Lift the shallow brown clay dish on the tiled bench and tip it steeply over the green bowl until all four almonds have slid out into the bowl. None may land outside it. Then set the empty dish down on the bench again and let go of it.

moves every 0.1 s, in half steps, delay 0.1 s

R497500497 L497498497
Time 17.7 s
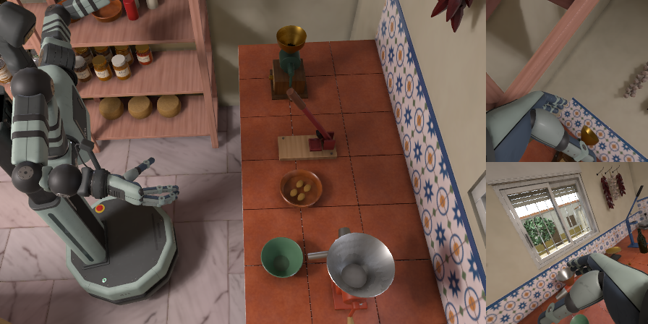C558 R447713374578526556560494420081t513490603i518589604m503590605r489590602e372694423 L436762599575497434434508425081t513510603i518411604m503411605r489410602e319780586

R505506496499500498500t500503501i500497501m500496500r500496500
R518514497497500497500t500507501i500493501m500493500r500493500
R533526498491502490500t500510501i500490501m500490500r500490500
R546538501484504482500t500511500i500490500m500489500r500490500
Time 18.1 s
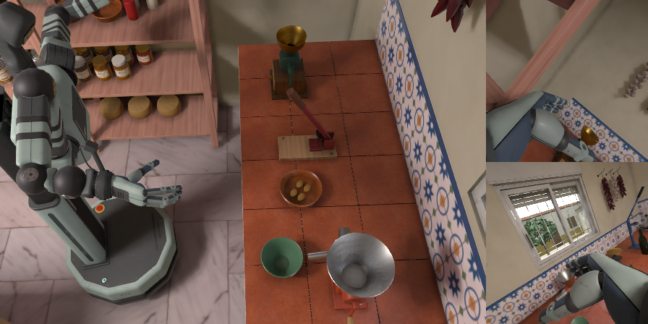C558 R451716374580525555559489420073t513497605i518581606m503583605r490583602e375694422 L436762599575496434434507425081t513510603i518411604m503411605r489410602e319780586

R556548504477504480500t500511500i500490500m500489500r500490500
R557552508475506478500t500511500i500490500m500489500r500490500
R558558512475508478500t500511500i500489500m500489500r500489500e552514480
R557564516473508479500t500511500i500489500m500489500r500489500e552516472
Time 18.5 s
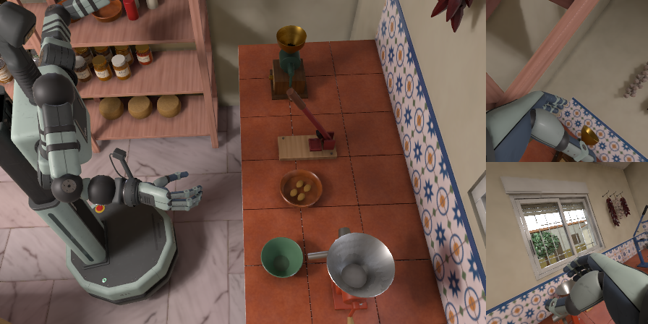C558 R465727377585521547552465422046t513510605i518568606m503569605r490569602e386697419 L436762599575497434434507425081t513510603i518411604m503411605r489410602e319780586

R556568520471508482500t500511500i500489500m500489500r500489500
R560574526470510484500t500509500i500495500m500495500r500495500
R560576532471510486500t500503500i500495500m500495500r500495500e568538475
R557576535472510490500t500499500i500498500m500499500e566542484
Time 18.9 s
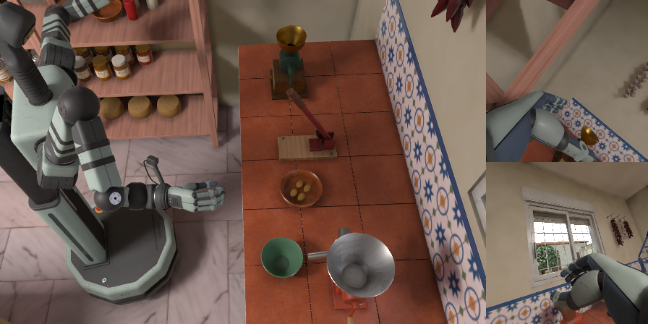C558 R479743383591520537541443429026t513521605i518559606m503559605r490560602e400704414 L436762599575497434434507425081t513510603i518411604m503411605r489410602e319780586

R551576537471510494500t501508498i500493498m500496499e561544507
R546580540472508498500t500502500i500499500m500499500e541532492
R543578543475508499500t500506499i500497500m500498500 L498498499
R539578545476508503500t499498501i500502501m500500501
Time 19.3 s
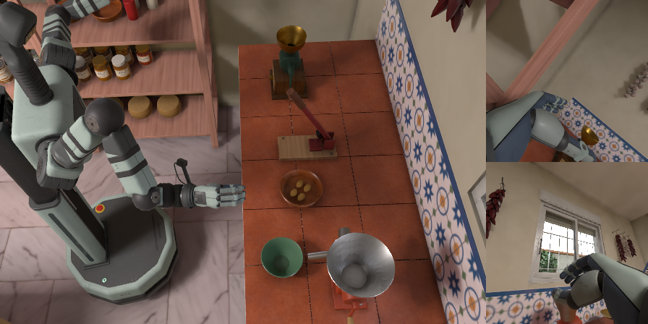C558 R490761392594524526535428440019t513524604i518555605m503556605r490557602e410711409 L436762599575496434434507425081t513510603i518411604m503411605r489410602e319780586

R537578547475506508500
R539578551476506511500i500502500m500501500
R538580555477504513500t500499500
R533578555477502515500
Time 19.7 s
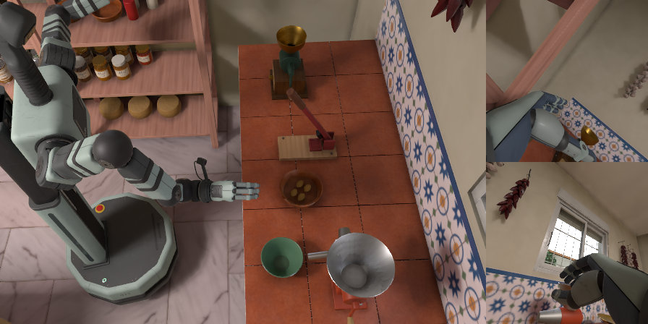C558 R499778403593534515537420452021t512522605i518556605m503557605r490557602e417722393 L436762599575497434434508425081t513510603i518411604m503411605r489410602e319780586

R533578559477502520500
R530576558480500523500
R528576556480498525500
R526576559479496527500
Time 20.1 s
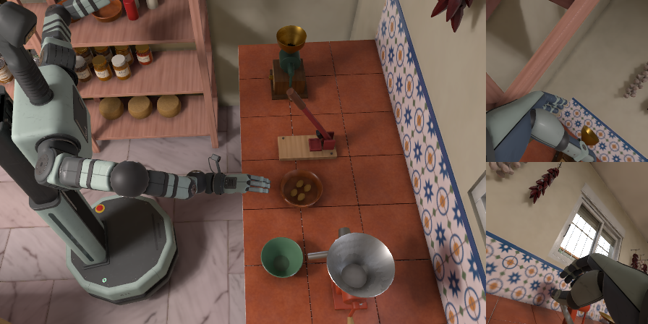C558 R507797416586551506550421465022t512522605i518556605m503557605r490557602e423739383 L436762599575496434434508425081t513510603i518411604m503411605r489410602e319780586

R524572558482494529500
R521568554483494528500
R520564552484492530500
R520562550485490532500
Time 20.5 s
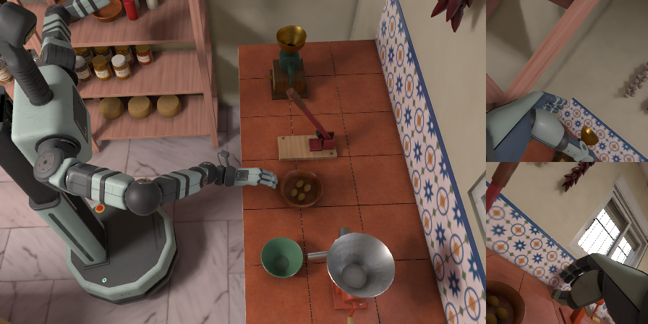C558 R512813427572570501568430478022t512522605i518556605m503557605r490557602e428755382 L436762599575497434434507425081t513510603i518411604m503411605r489410602e319780586

R516558545487490531500
R515558541487490531500
R514556538488490529500
R511552530491490524500
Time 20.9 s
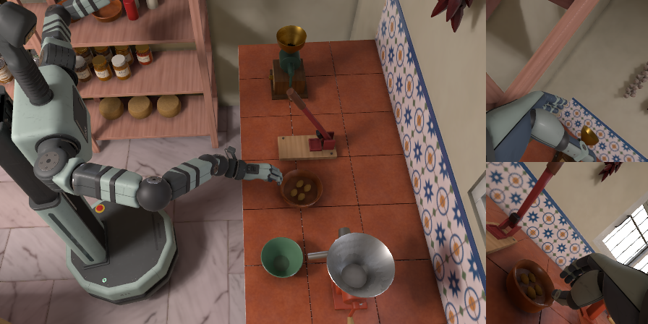C558 R516827437553585497584447490022t512522605i518556605m503557605r490557602e432763391 L436762599575496434434507425081t513510603i518411604m503411605r489410602e319780586

R506542521495492516500
R503530510e508522519
R501516504e505518509
hold
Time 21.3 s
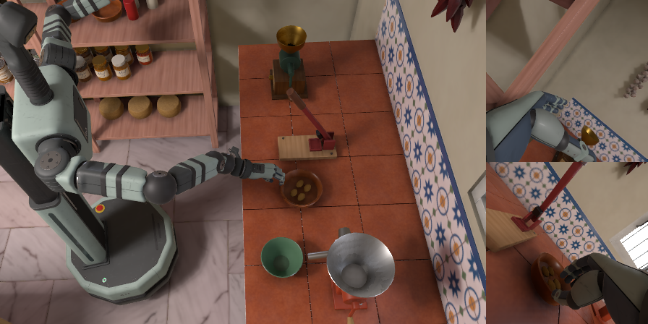C558 R517835440547588497588453494022t512522605i518556605m503557605r490557602e433767396 L436762599575496434434507425081t513510603i518411604m503411605r489410602e319780586

R499498498
hold
hold
hold
R497498497
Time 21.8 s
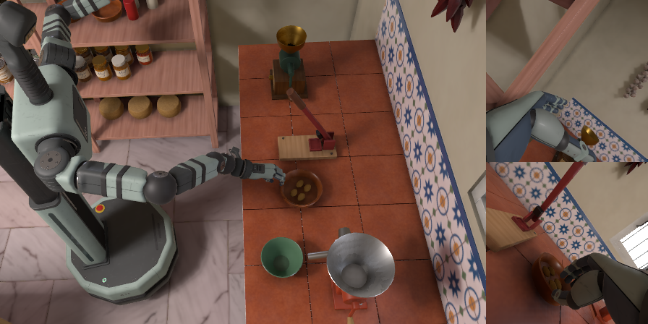C558 R517835440547588497588453494022t512522605i518556605m503557605r490557602e433767396 L436762599575496434434507425081t513510603i518411604m503411605r489410602e319780586

R496496495
hold
hold
R499500496
R505506494
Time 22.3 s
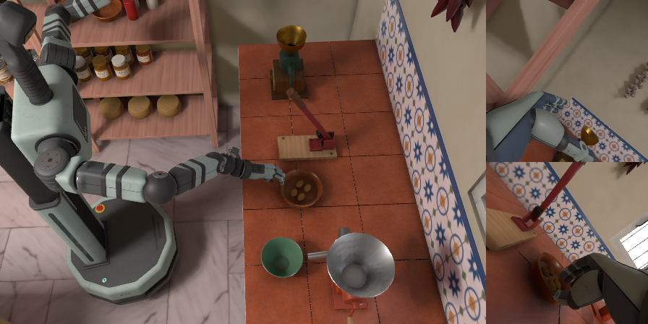C558 R517834440547588497588453494022t512522605i518556605m503557605r490557602e433766395 L436762599575496434434507425081t513510603i518411604m503411605r489410602e319780586

R510516493
R512528492
R513536494
R511536495
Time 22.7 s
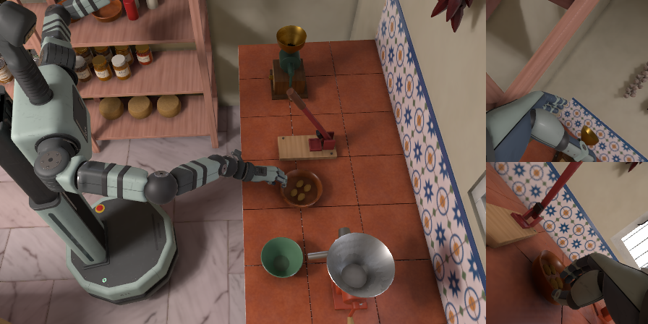C558 R519839439547588497588453494022t512522605i518556605m503557605r490557602e434770398 L436762599575496434434507425081t513510603i518411604m503411605r489410602e319780586

R507532496
R504522499
R501514498
hold
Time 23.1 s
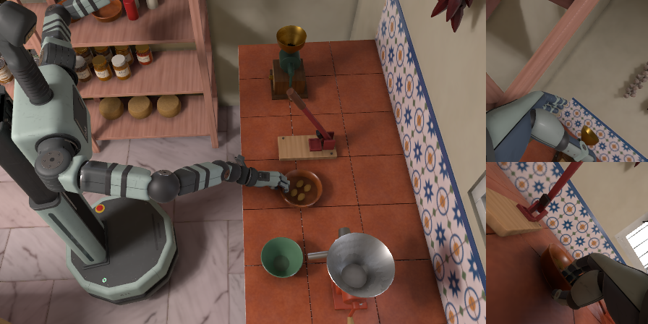C558 R521845439547588497588453494022t512522605i518557605m503557605r490557602e434773401 L436762599575496434434507425081t513510603i518411604m503411605r489410602e319780586

hold
hold
R501500498t500504500i500496500m500496500r500496500
R503502497t500506500i500495500m500495500r500495500
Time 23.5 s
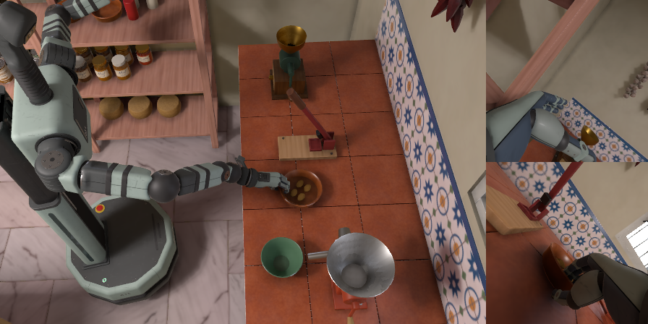C558 R522846439547588497588453494020t512523605i518556605m503556605r490557602e434774401 L436762599575496434434507425081t513510603i518411604m503411605r489410602e319780586

R503504497i500494500m500495500r500495500
R503504497t500505500i500494500m500494500r500494500
R503502497t500505500i500500499m500494500r500494500
R501502498t500505500i500502500m500494500r500494500
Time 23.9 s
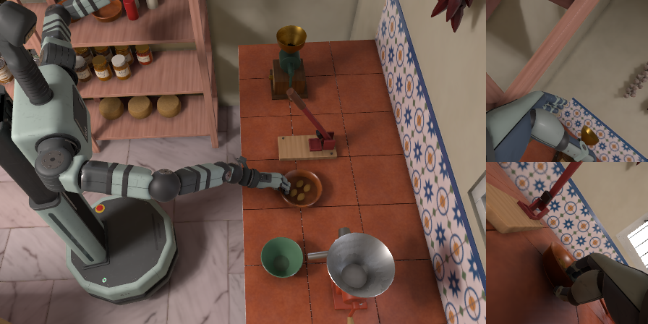C558 R523847438547588497588453494008t512529605i518550605m503549606r490549603e434775402 L436762599575496434434507425081t513510603i518411604m503411605r489410602e319780586

Rt500505500m500494500
R499500498t500506499i500501500m500498499r500500499
Rt501507498i500496499m500497499r500497499
Rt502517492i499489496m500494496r500496498
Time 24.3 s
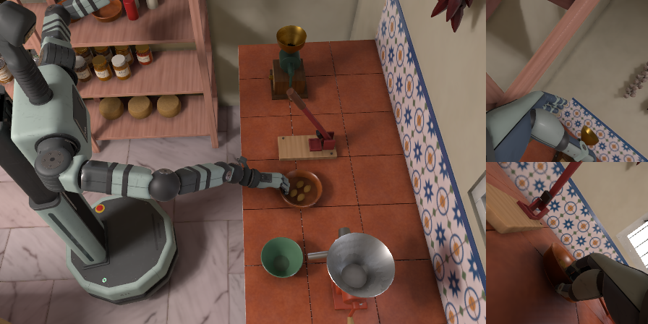C558 R523847439547588497588453494003t512533605i518552605m503547606r489548603e434776403 L436762599575496434434507425081t513510603i518411604m503411605r489410602e319780586

Rt504526486i499484494m501490495r501495498
Rt504529484i499484493m501489494r501494498
Rt503526487i500486495m501490495r501495498
Rt502520491i500490496m500492496r500497499
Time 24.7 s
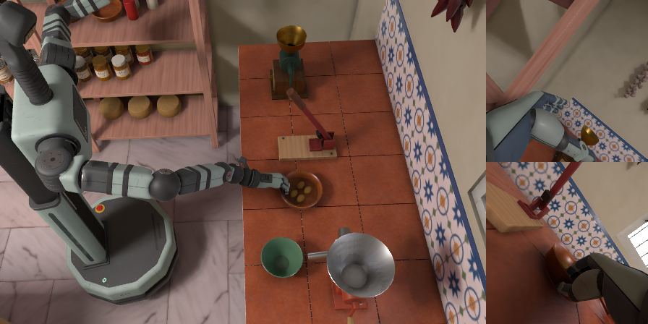C558 R523847438547588497588453494001t513534604i517549605m503546606r490546602e434776403 L436762599575496434434507425081t513510603i518411604m503411605r489410602e319780586

R497496497r500497499
R498490499
R499478498
R499458496500500494500t502522489i500488496
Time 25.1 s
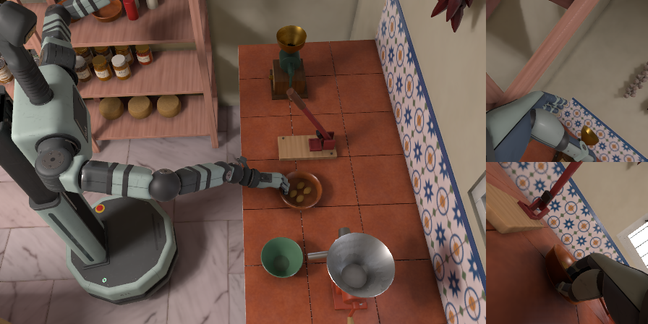C558 R523847439547588497588453494001t513534604i517550605m503545605r489546602e434775403 L436762599575497434434507425081t513510603i518411604m503411605r489410602e319780586

R495444497499500490500t502525487i500486495m501491496r501496499
R495446497499502490500t503528485i500484494m501490495r501495498
R493458496500502492500t503529483i500484492
R494476495m502490494
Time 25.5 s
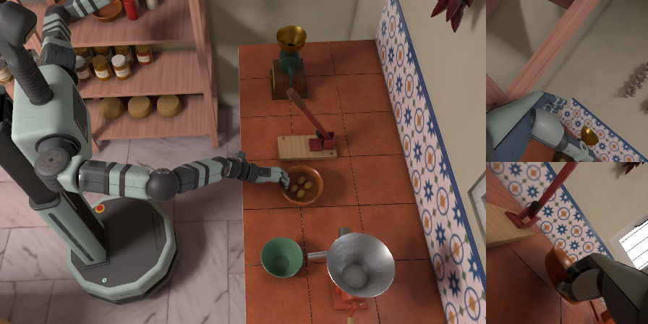C558 R522836438552585496585448494000t513534604i516550605m502545606r490545602e434768399 L436762599575496434434508425081t513510603i518411604m503411605r489410602e319780586

Rt502529484
R499498498
Rt501527485i502482493r500498499
R498494499
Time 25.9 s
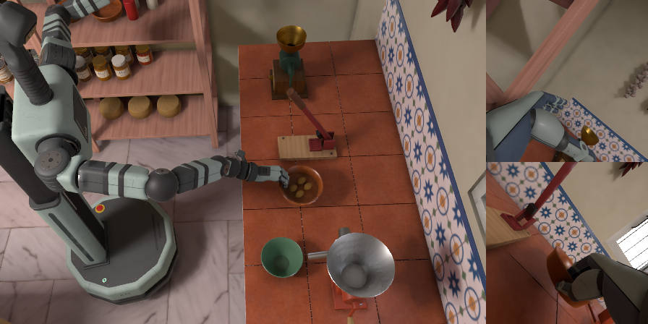C558 R523835438552585496585448494000t514535604i517550605m504545605r490544602e434768398 L436762599575497434434507425081t513510603i518411604m503411605r489410602e319780586

R494482494499502498500e500498492
R490468486501504498500i495486493r500495498e498490480
R482450470506510498500e491478465
R476436457511514501500e487472452
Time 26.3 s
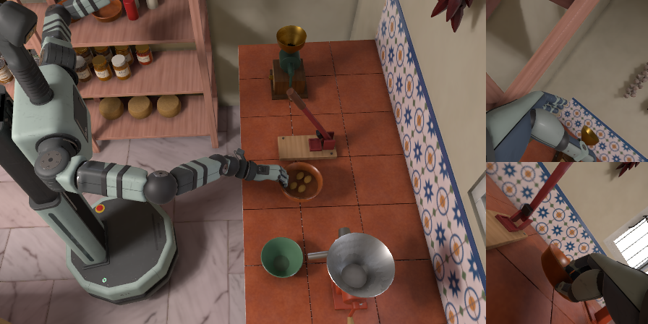C558 R521829435552585495585448490000t513534604i518549605m504545605r489547603e433765393 L436762599575496434434507425081t513510603i518411604m503411605r489410602e319780586

R476440455520514504500
R476452457529512506500i500484493
R476462455531510507500
R474466449534508508500
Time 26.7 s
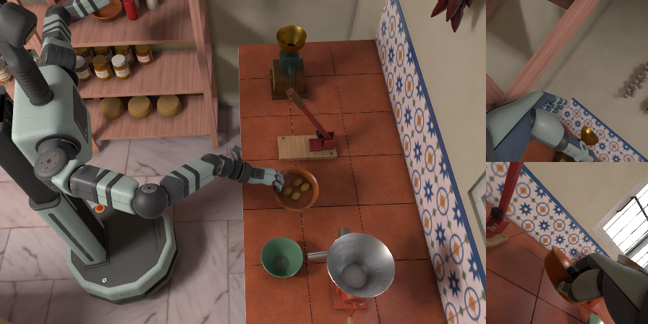C558 R516819427549587506585454474000t514534604i517550605m504545605r489545602e429761383 L436762599575496434434508425081t513510603i518411604m503411605r489410602e319780586

R472468442536508508500
R467470433535508506500
R463470426535508506500
R460472422535508506500
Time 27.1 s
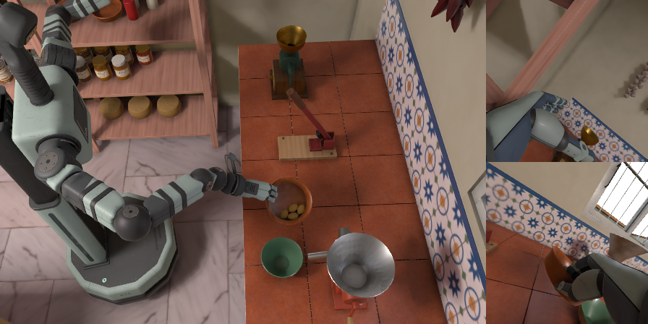C558 R509812413544585529585470457000t514534604i518550605m504545605r489545602e416759363 L436762599575496433434508425081t513510603i518411604m503411605r489410602e319780586

R462472424535508506500t500528484i499483492m500491495
R468474430535506506500
R485478450533504507500
R498480467533504507500
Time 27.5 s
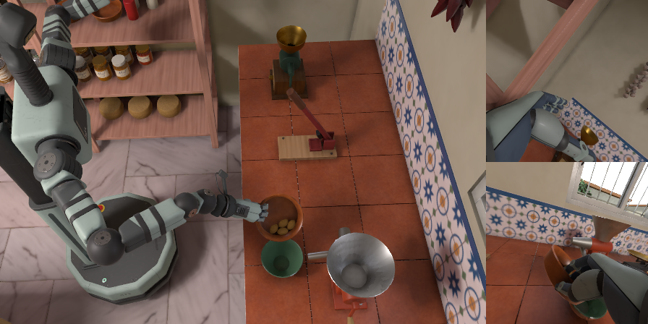C558 R502807398541577549584488447000t514534604i521549605m503545605r489545602e403761351 L436762599575497433434508425081t513510603i518411604m503411605r489410602e319780586

R506482477533502507500
R506486477535498506500
R503488476535496506500
R502490472533494507500
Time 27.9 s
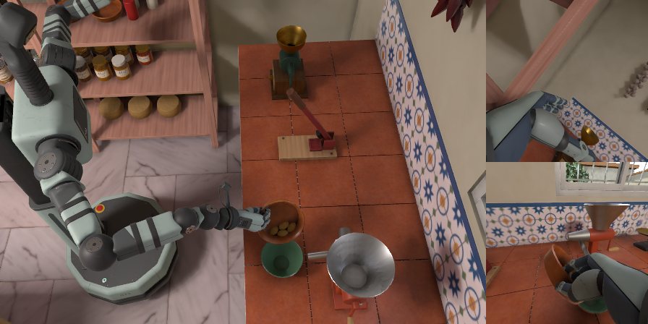C558 R504804394537563568585508447000t514534604i522549605m503545605r489545602e400762349 L436762599575497434434507425081t513510603i518411604m503411605r489410602e319780586

R502492472535492506500
R501496470535492504500
R501498470535492504500
R502498472535492504500
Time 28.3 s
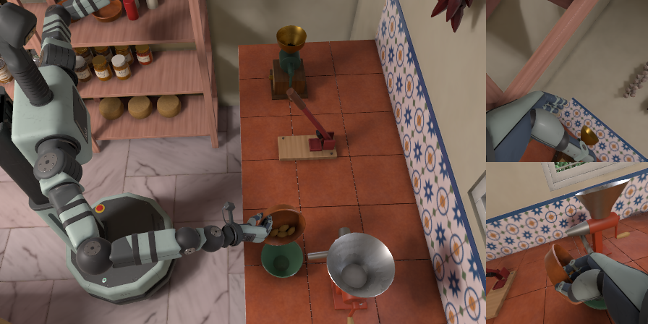C558 R504803388530543585587525457000t514534604i522549605m503544605r489545602e398764348 L436762599575497434434508425081t513510603i518411604m503411605r489410602e319780586

R500498473534492502500
R500498473534492502500
R501496475532492503500t499528484i495483491m501492496
R501494477532494501500
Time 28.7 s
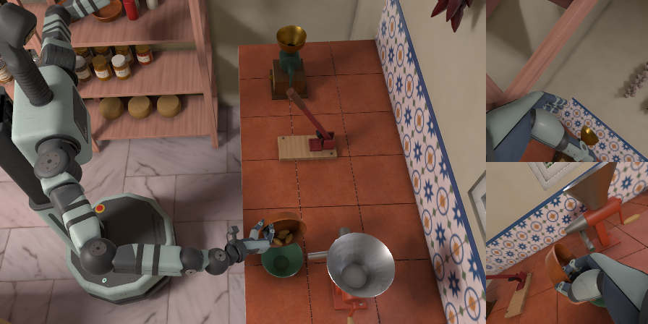C558 R505802382523521595588537471000t514534604i522548605m503544605r489545602e400767349 L436762599575497434434508425081t513510603i518411604m503411605r489410602e319780586

R499494477532494501500
R499498475530494501500m500494497r501496499
R499498475529496499500
R499498475531498499500
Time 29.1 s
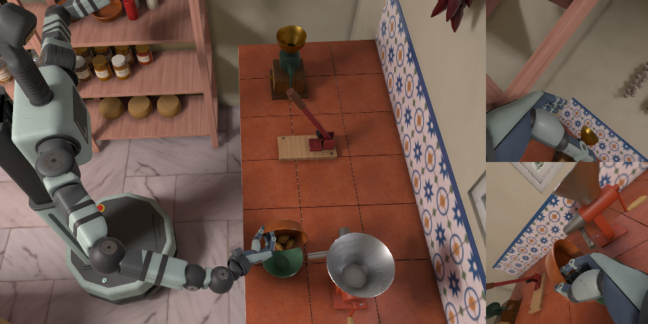C558 R505801377519498598589543484000t514532604i523546603m504543604r490544602e404774352 L436762599575497434434508425081t513510603i518411604m503411605r489410602e319780586

R501500475532498501500
R500504473530500501500
R499506475527500500500
R497504478525500499500
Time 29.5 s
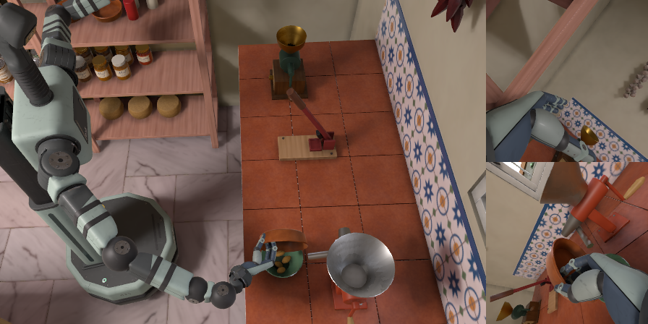C558 R506801372518479596588547494000t514532604i523546603m504543604r490544602e407782356 L436762599575497434434508425081t513510603i518411604m503411605r489410602e319780586

R498502486516500499500
R498500492510502499500
hold
R496496499502500499500t500531484i494485493m500495498
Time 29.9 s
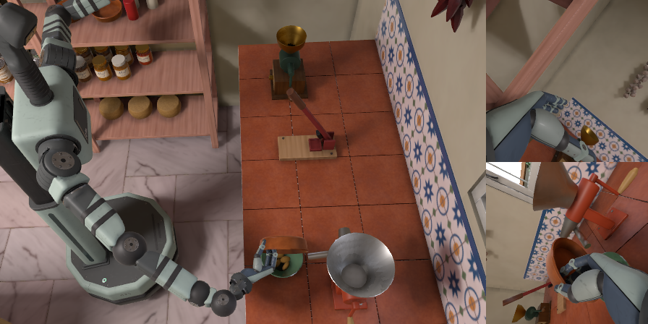C558 R506803368519468593588547498000t514532604i523546603m504543604r490544602e411789362 L436762599575497434434508425081t513510603i518411604m503411605r489410602e319780586

R496494501
Rt501531483r501496498
hold
R498494507495498497500t500530483m501494497r500499500
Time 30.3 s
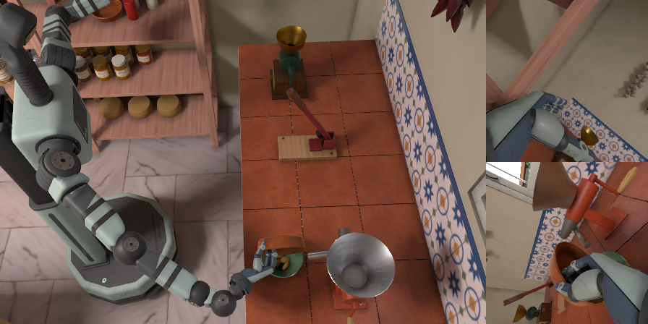C558 R506802368519467593588548499000t514534604i518548604m503543604r491541601e412789363 L436762599575497434434508425081t513510603i518411604m503411605r489410602e319780586

R498492515489498497500
R501490529479498498500
R502488539470496497500
R503490543465494496500
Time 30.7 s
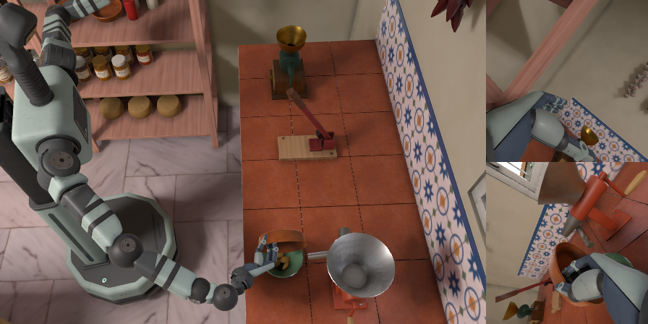C558 R507801374516482597589546494000t514534604i518548604m504544605r490542601e409783358 L436762599575497434434508425081t513510603i518411604m503411605r489410602e319780586

R505492544463494497500m500495498
R508494546463496495500
R508494546463496495500
R507496544465498494500
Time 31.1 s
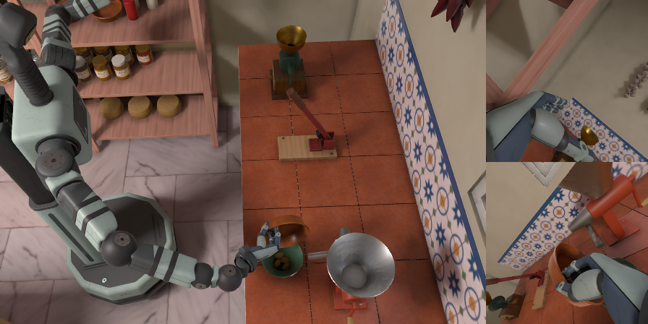C558 R509802383513506599590541486000t514534604i518549604m504544605r490542601e409773356 L436762599575497434434507425081t513510603i518411604m503411605r489410602e319780586

R507498544464500492500e502460501
R507496544464500490500e503466503
R505494544464500490500e507464508
R506494546464502490500e507470508
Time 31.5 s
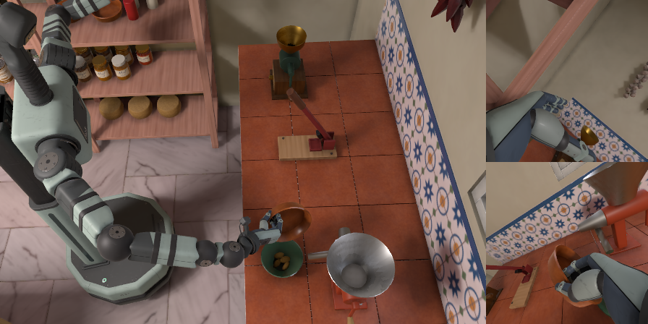C558 R511803394514536592592530475000t514534604i518549605m504544605r490542602e410761357 L436762599575497434434508425081t513510603i518411604m503411605r489410602e319780586

R506494548465502488500e510474512
R507496550464502486500
R506498548464502486500t499528484i498481491m500494497r500497499
R506502546466500485500
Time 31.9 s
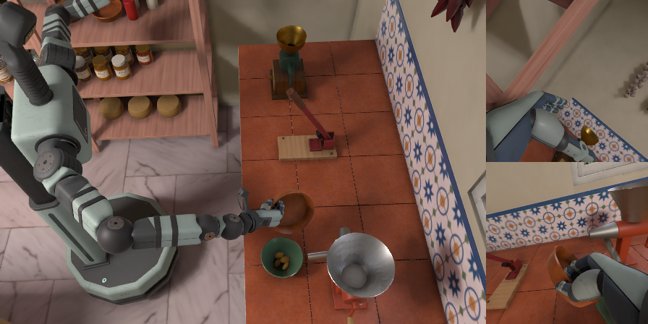C558 R513803405520558579594513467000t514535604i518550605m504544605r490542602e412755359 L436762599575497434434507425081t513510603i518411604m503411605r489410602e319780586

R506506546466500483500
R506508548468500483500
R506512546468500483500
R506518546468498483500
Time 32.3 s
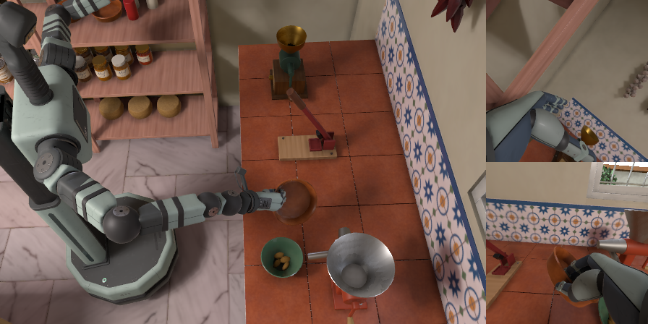C558 R515806415527574561594493466000t514535604i519550605m504544605r490542602e417752365 L436762599575497434434507425081t513510603i518411604m503411605r489410602e319780586

R505522544468496483500
R505526544468494483500t498527485i498480490m500493497
R507530542466494483500
R507534542466496483500
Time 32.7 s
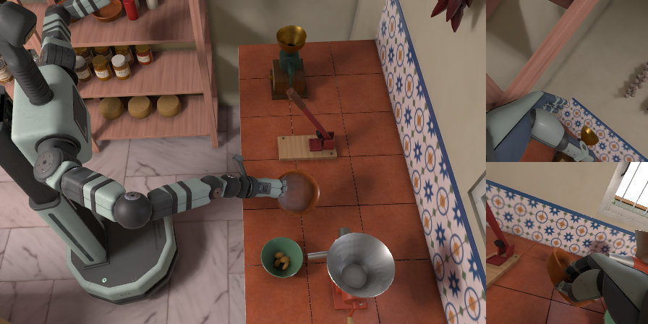C558 R518813424535584542593474474000t514535604i517550605m504544606r490542602e423751375 L436762599575497434434507425081t513510603i518411604m503411605r489410602e319780586

R508540541466498485500
R508544539466498485500
R507548538466498483500
R508556533466500483500
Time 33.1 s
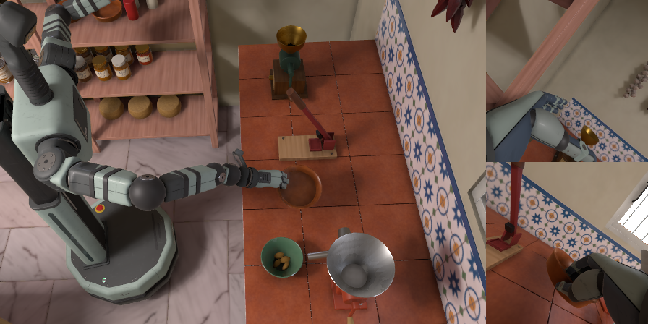C558 R520824433544588520590458485000t514535604i517550605m504545606r490542602e430754389 L436762599575497434434507425081t513510603i518411604m503411605r489410602e319780586

R509564529468500485500
R508576527476500491500
R509580522488500495500
R504566505496500501500
